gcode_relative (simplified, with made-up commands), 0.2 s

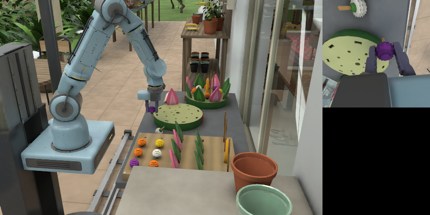R 382 202 65, -1 0 -100, -100 0 1, 31. Base. Camera 576 -1049 629, -12 91 -40, 99 13 -1

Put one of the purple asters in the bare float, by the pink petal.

G91 G1 X21.2 Y47.4 Z2.8 A0.0 B0.0 C0.0 S28.4
